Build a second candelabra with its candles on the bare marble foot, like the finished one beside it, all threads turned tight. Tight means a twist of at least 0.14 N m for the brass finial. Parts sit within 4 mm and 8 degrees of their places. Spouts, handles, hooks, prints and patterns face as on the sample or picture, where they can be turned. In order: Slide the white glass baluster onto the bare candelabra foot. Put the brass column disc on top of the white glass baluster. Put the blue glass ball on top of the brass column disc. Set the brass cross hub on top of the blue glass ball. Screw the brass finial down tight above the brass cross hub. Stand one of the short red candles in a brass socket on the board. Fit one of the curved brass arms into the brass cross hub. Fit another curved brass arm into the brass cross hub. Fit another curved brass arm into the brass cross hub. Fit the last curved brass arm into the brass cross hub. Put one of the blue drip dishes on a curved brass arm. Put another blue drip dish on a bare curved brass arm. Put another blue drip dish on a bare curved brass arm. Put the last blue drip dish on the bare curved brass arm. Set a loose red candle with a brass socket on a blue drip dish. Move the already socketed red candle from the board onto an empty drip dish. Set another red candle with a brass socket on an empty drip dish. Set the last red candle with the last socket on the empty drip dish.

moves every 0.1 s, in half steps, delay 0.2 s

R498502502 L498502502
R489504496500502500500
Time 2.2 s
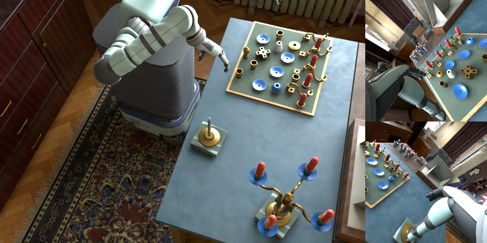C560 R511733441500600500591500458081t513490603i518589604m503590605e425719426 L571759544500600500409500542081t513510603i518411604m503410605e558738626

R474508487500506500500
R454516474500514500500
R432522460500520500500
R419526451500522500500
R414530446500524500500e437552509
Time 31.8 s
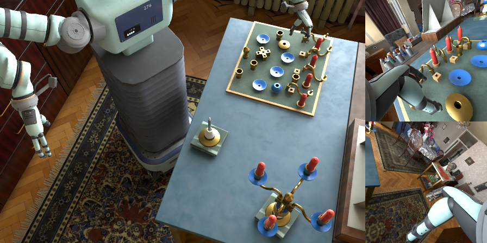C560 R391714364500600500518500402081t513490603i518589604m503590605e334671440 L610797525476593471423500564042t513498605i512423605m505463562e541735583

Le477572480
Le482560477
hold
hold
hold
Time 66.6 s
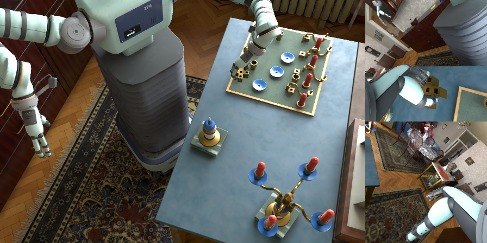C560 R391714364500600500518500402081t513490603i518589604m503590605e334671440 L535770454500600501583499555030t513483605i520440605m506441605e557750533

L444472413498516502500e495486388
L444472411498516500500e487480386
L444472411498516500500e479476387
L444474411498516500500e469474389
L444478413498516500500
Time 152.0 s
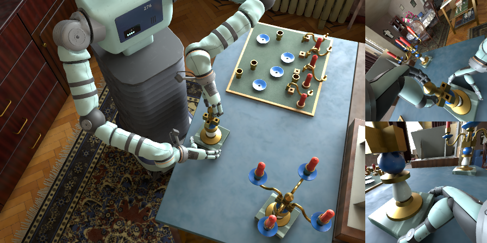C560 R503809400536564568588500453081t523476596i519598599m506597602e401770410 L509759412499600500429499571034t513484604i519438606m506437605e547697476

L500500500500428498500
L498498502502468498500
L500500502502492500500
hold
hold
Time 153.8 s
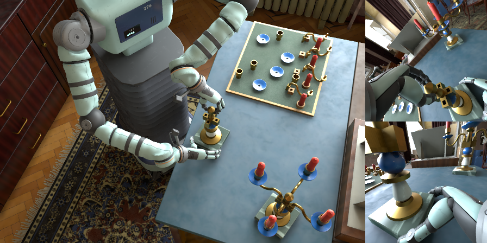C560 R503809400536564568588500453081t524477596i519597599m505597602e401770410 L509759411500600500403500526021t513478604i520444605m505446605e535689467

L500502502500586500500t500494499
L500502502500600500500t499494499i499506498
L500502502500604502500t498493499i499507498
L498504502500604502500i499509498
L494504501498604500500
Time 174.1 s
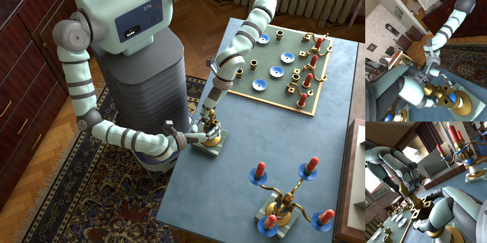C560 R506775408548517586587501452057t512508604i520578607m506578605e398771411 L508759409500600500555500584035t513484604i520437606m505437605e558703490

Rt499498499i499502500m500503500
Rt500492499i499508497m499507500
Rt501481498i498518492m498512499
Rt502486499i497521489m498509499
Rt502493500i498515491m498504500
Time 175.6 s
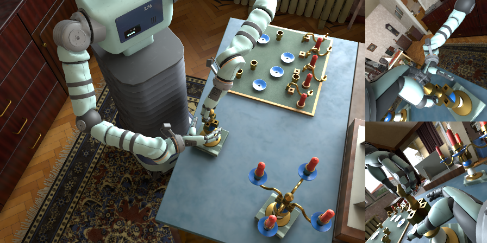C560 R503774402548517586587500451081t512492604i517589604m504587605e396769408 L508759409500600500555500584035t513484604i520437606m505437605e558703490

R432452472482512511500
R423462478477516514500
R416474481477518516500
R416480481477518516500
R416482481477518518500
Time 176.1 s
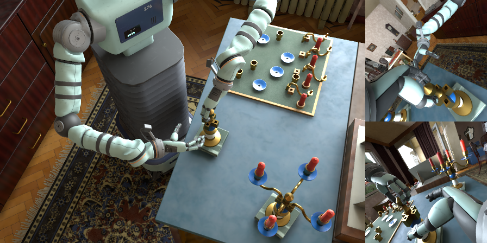C560 R486763391554534577582500442081t512492604i517586605m504587605e374758402 L508759409500600500555500584035t513484604i520437606m505437605e558703490

R416484481477518518500
R418486484478518521500
R418484482478518523500
R418484482480518523500
R420486482482520523500
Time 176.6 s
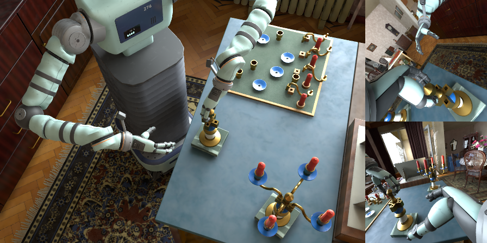C560 R462759385558560556569500428081t512492604i517586605m504587605e349738403 L508759409500600500555500584035t513484604i520437606m505437605e558703490

R420486482482520523500
R418486482482518523500
R418486482483518526500e467378537
R424486483485518526500e477400539
R429488486485518526500e473466540
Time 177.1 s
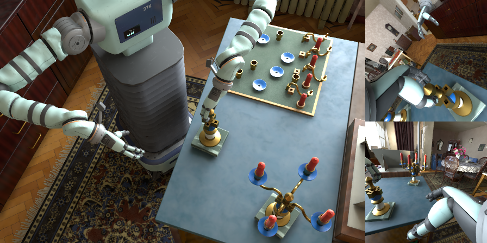C560 R439755378551580533555499416081t512492604i517586605m504587605e335708412 L508759408500600500555500584035t513484604i520437606m505437605e558703490

R425488485485518526500e466518541
R416488479487520526500e466532541
R415488477487522528500
R416490479489522530500
R418490480491520531500
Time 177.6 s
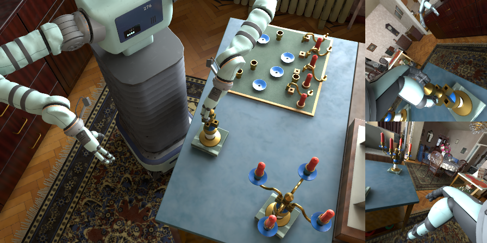C560 R418752373533593514540500408081t512492604i517586605m504587605e327710423 L508759409500600500555500584035t513484604i520437606m505437605e558703490

R419492478491520531500
R420498480491520529500
R428504483493518527500
R447512487497514520500
R467518492498510512500
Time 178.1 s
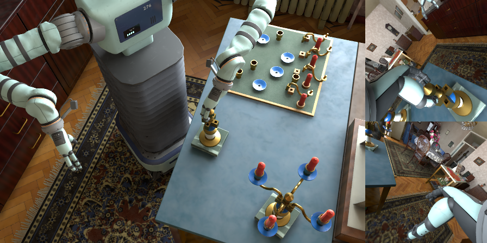C560 R396750366509600501523499403081t512492604i517586605m504587605e323711429 L508759409500600500555500584035t513484604i520437606m505437605e558703490

R484514497
R494506501499502504500
hold
hold
hold
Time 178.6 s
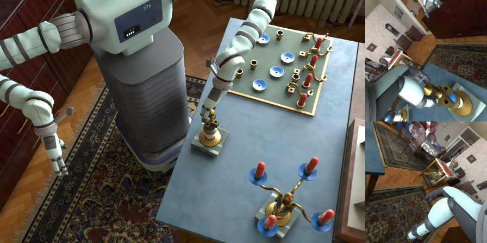C560 R389753364500600499517499401081t512492604i517586605m504587605e323711430 L508759408500600500555500584035t513484604i520437606m505437605e558703490

L499498504
L500484502
L501464504
L508440510500498500500
L517428517500494500500
L540444539500484500500
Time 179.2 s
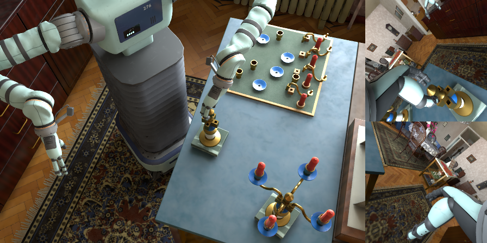C560 R389753364500600500517499401081t512492604i517586605m504587605e323711430 L508753409500600500554500584035t513484604i520437606m505437605e558699491

L564472562500474500500
L577496572500468500500
L581512573502468500500
L579522571502468500500
L577526570500468500500
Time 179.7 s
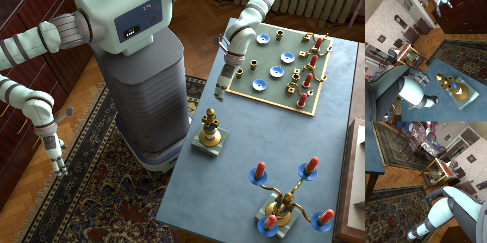C560 R389752365500600499517499401081t512492604i517586605m504587605e323711430 L523743422500600499536501593035t513484604i520437606m505437605e564692512

L577526570500470500500
R500500502 L577526570502470500500
L575528570502470500500
L575528570500468498500
L577526568500468498500
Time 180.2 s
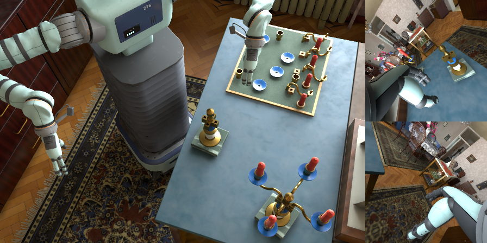C560 R389752364500600500517499401081t512492604i517586605m504587605e323711430 L545750441499600500507500600035t513484604i520437606m505437605e564693537

L577526568502470500500
R500502502 L575528570502470500500
L575528570500470498500
L575528568500468498500
L575528568500468500500
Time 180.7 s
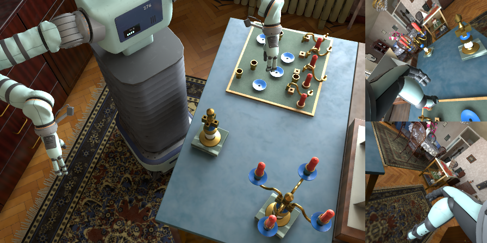C560 R389752364500600499517499401081t512492604i517586605m504587605e323711429 L566757460500600500477500597035t513484604i520437606m505437605e559692555

L575526568500470500500
L575526570500470498500
L575526570502468498500
L575526568502468500500
L575528568500470500500
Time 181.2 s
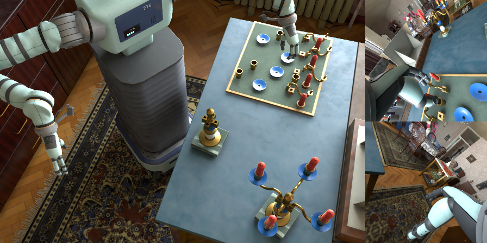C560 R389752365500600499517499401081t512492604i517586605m504587605e323711429 L587764479500600500449500586035t513484604i520437606m505437605e554691563

L575528570500470498500
L575526570500468498500
L575526568500468498500
L573530568500470498500
L573532568500470498500
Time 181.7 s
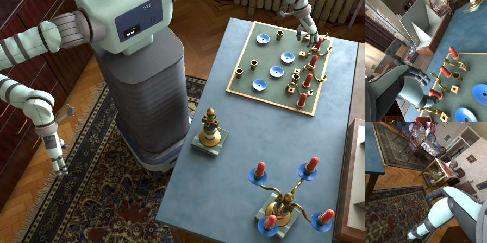C560 R389752365500600499517499401081t512492604i517586605m504587605e323711429 L609771498500600500426500567035t513484604i520437606m505437605e554692564

L570534563500470500500
L563536556500474500500
L544534540500482498500e514514480
L524530523500490498500
L510518510
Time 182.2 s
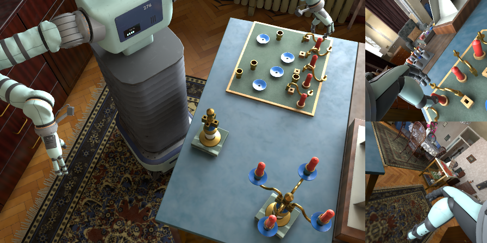C560 R389752365500600499517499401081t512492604i517586605m504587605e323711429 L627780515499600500411499546035t513484604i520437606m505437605e558696560

hold
hold
L498500500
hold
L500502500500498500500
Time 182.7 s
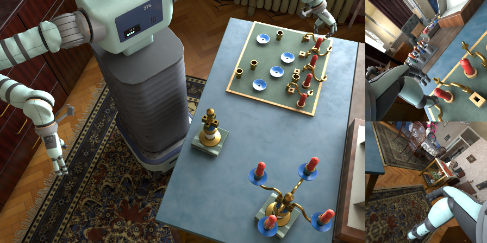C560 R389752365500600499517499401081t512492604i517586605m504587605e323711429 L630783517500600500410500543035t513484604i520437606m505437605e559697558

Le496506510
hold
Le493510517
hold
Le496510513
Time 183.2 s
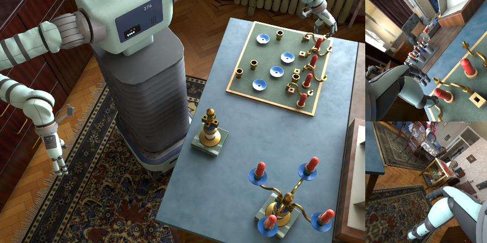C560 R389752365500600499517499401081t512492604i517586605m504587605e323711429 L630783516500600500409500542035t513484604i520437606m505437605e558700560

Le493514517
Le493512515
Le496516513
L498500500e493518517
Le493524519
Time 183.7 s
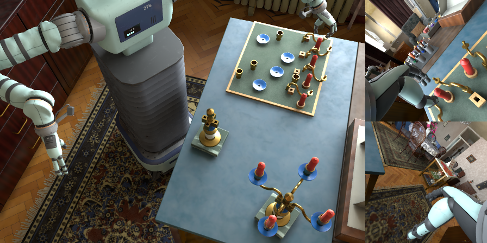C560 R389752365500600499517499401081t512492604i517586605m504587605e323711429 L630783516500600500409500543035t513484604i520437606m505437605e557704564

Le493530519
Le490540521
L498500498e490556521
Le486568520
L500500500e483578515
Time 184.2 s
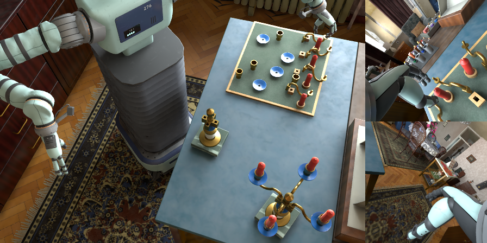C560 R389752365500600499517499401081t512492604i517586605m504587605e323711429 L630783516499600500410499543035t513484604i520437606m505437605e555716570

Le481586507
Le481590495
L500500502e481590482
Le487558483
hold
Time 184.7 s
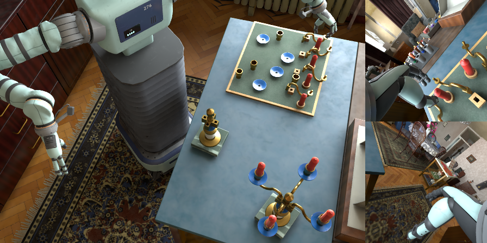C560 R389752365500600499517499401081t512492604i517586605m504587605e323711429 L630783517500600500409500543035t513484604i520437606m505437605e549741570

hold
hold
L498518498
L498538498500502498500
L498550498
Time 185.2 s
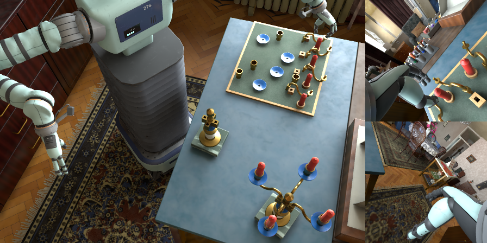C560 R389752365500600499517499401081t512492604i517586605m504587605e323711429 L630784516500600500410500543035t513484604i520437606m505437605e548744568

L498556500
L498546500
L500532502
L500516502
hold
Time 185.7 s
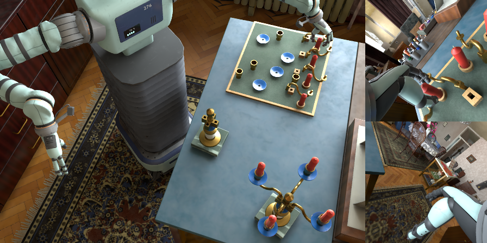C560 R389752365500600499517499401081t512492604i517586605m504587605e323711429 L630796516501600500410500543035t513484604i520437606m505437605e547750566

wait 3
Lt500495500i500506500m500505500
hold
Li500506500m500505500
Lt500496500i500506500m500505500
Lt499496500i500506500m500505500
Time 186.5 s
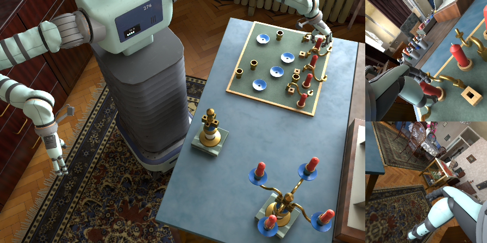C560 R389752365500600499517499401081t512492604i517586605m504587605e323711429 L630797516501600500410500543027t513481604i520442606m505441605e547750566

Li500506500m500505500
Lt500496500i500506500m500505500
Lt500496500i500507500m500505500
Lt500501500i500501499m500503500
Lt501489497i499506498m500505498
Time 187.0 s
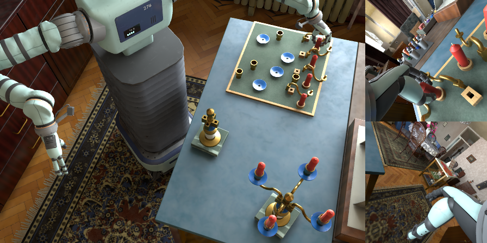C560 R389752365500600499517499401081t512492604i517586605m504587605e323711429 L630797516501600500410501543016t512477605i520449606m505447606e547750566

Lt502478492i497511495m499509495
Lt504469487i497514494m499512493
Lt504471488i497514494
Li497515494m500513494
L498490500
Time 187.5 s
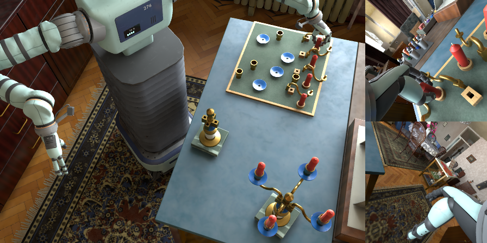C560 R389752365500600499517499401081t512492604i517586605m504587605e323711429 L630797516501600500410500543012t513475604i520451605m505449605e547750566

L498474500t503472488
L491458507
L475442514t502478492i498512495m499510495
L451444526
L424458540t503476490i497514494m499512494e455474573
